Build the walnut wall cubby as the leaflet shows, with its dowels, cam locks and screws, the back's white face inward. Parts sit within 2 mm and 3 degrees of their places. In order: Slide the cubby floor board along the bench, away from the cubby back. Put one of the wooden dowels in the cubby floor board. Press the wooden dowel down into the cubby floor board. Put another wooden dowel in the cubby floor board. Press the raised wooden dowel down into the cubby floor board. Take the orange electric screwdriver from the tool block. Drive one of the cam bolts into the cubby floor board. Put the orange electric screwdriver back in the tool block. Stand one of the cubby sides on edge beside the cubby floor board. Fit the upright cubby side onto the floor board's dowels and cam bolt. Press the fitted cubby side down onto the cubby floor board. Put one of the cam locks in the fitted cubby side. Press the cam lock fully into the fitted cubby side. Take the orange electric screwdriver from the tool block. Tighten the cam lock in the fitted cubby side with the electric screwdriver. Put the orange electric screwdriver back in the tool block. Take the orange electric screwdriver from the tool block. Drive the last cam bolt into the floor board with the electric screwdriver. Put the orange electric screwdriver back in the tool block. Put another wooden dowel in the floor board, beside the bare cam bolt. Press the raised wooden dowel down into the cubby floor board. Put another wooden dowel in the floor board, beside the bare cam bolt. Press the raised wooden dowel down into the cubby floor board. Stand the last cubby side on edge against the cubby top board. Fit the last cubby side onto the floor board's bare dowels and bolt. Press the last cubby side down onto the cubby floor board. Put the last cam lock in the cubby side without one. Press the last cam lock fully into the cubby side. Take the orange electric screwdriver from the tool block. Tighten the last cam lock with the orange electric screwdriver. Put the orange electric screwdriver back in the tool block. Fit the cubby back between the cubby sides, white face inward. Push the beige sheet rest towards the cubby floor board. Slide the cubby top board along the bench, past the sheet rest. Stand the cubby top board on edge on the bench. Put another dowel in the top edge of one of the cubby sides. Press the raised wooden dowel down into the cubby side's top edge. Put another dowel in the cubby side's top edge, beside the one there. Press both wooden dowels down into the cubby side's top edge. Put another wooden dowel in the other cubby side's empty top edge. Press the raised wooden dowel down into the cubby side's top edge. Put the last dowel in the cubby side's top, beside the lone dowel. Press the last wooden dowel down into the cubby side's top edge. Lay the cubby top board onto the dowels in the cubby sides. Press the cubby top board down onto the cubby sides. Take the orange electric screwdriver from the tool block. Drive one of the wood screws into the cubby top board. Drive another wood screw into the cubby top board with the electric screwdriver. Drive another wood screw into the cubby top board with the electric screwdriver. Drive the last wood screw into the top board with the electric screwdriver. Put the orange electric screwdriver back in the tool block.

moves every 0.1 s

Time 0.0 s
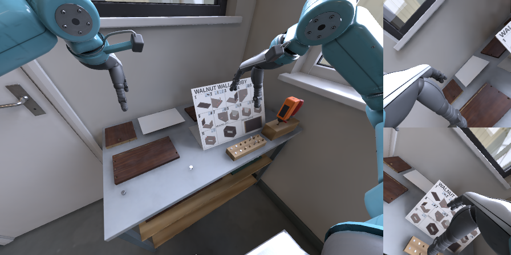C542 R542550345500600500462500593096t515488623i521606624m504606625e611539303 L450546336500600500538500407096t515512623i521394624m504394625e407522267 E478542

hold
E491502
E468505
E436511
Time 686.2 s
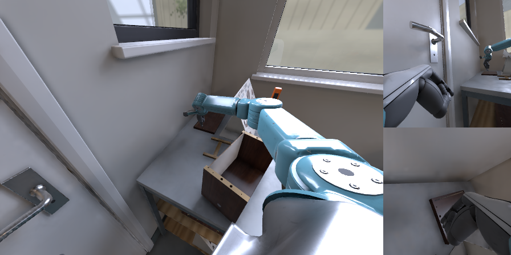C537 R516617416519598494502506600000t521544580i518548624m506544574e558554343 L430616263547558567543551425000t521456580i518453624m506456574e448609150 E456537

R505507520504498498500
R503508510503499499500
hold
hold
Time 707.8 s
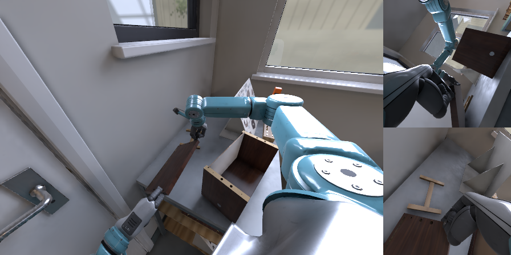C537 R504607369475596485563528573000t521544580i517549625m506544574e571550340 L475609303529551581448579468000t521456580i518458622m506456574e438616189 E456537

R502485487501498507500 L504481502i494466506
R502487487501498507500 L504483503
R501488488502499507500 L504485504i494466505
R495492492501498507500 L499488507
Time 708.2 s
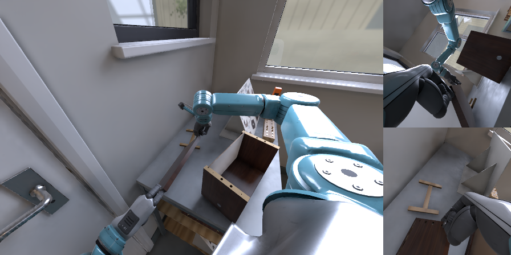C537 R507601367467594489560530574000t521544580i517549625m506544574e579547337 L475602302529551581448579468000t521456580i518457623m506456574e436615189 E456537

R488495495501498506500 L493491510
R482498498501498505500 L488495513i494466505
R480499499500498505500i505479490 L487497513i494466505
R481501498500498504500 L490499513
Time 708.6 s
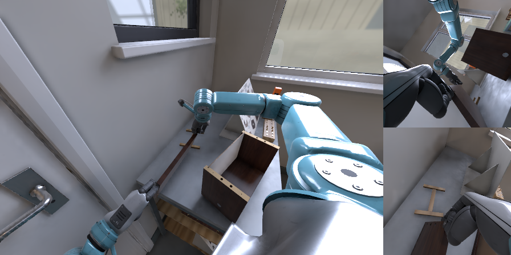C537 R503599370461592492558531575000t521544580i517550625m506544574e578548337 L470600304529551581448580469000t521456580i517454624m506456574e433614191 E456537

R484501497500498503500i505477489 L493500512
R488501495 L497501509
Ri506474488
Ri506473487 L503501507i495471503
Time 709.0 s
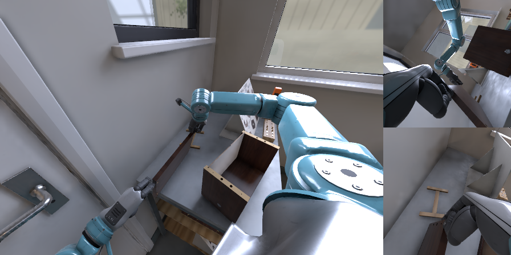C537 R500599371459591493557531576000t521544580i516553626m506544574e576548338 L467600305529550581448580469000t521456580i517451625m506456574e432613192 E456537

hold
Ri506472487 Li495472503
Ri507472486
Ri507471486 Li496473503
Ri507470485
hold
Ri508469484 Li496474503
Li496474503
Ri508468483
Ri508468482 Li496474503
Ri508468482 Li496474503
R492502491498498500500 L502502508500499499500i496475503
R491502492497498499500i508468482 L501502508500499498500
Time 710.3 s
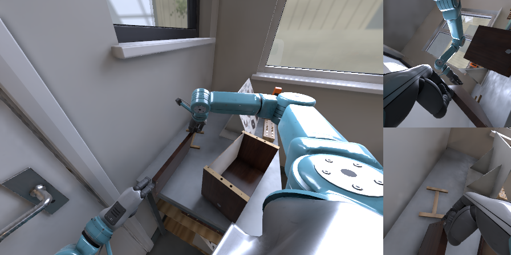C537 R500599371460591493558531576000t521544580i517550625m506544574e576548339 L467599305529550581449580469000t521456580i517453624m506456574e432613192 E456537

R490502492497498499500 L500502509499500498500
R490502492497498499500 L501502509499500497500
R489502492497498498500 L500502509499499497500
R489502492497497498500 L500503509499499497500
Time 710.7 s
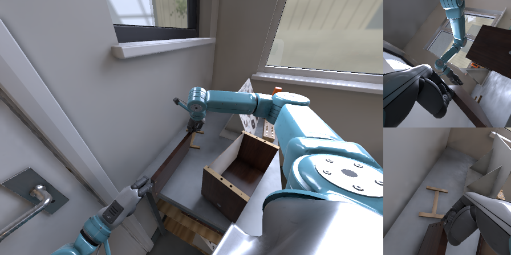C537 R499599372462592492559531575000t521544580i517548625m506544574e573548340 L466599306531551580452581468000t521456580i517453624m506456574e431613193 E456537

R488502492497497498500i508470482 L500503509499499497500
R489502492496498498500 L500503509499500497500
R489502492496498498500 L500502509499500497500
R489502492497497498500 L500502510499499497500
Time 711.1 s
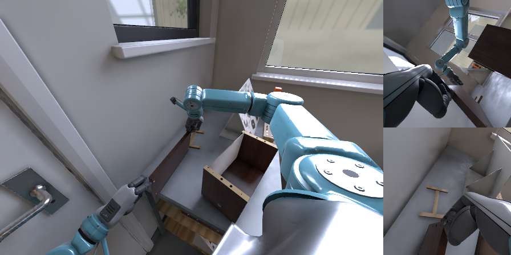C537 R497599373466594489560530574000t521544580i517548624m506544574e569549341 L464599307534551579456583466000t521456580i517453624m506456574e431613193 E456537

R489502491497497498500 L501503509499499497500
R489502491497497498500e488497504 L501503509499500497500
R488502492497498498500 L500503509498500497500
R488502492496498498500 L500503509
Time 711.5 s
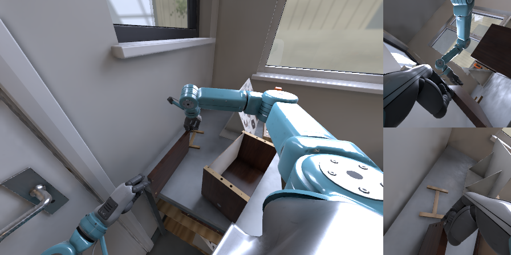C537 R496599373470595488561529573000t521544580i517548624m506544574e566548342 L463599307536551578459584464000t521456580i517453624m506456574e431613194 E456537

R489502492496498497500 L500503509499499498500
R489503491497497497500 L501503509499499497500
R489503491497497498500 L501503509499499497500
R490503492497498499500 L501503509499500497500
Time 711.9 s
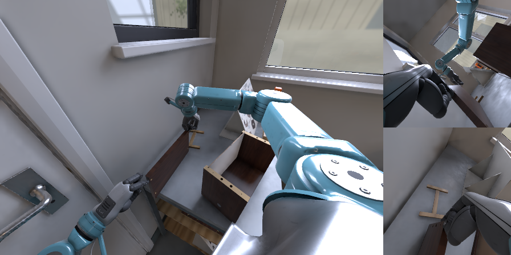C537 R495599374474596486562528573000t521544580i517548624m506544574e562548343 L462599308537551578462585463000t521456580i517453624m506456574e431613194 E456537

R489502491497498499500 L502503509499500497500
R489502491497497498500 L502503508499499498500
L503503508499499499500
hold
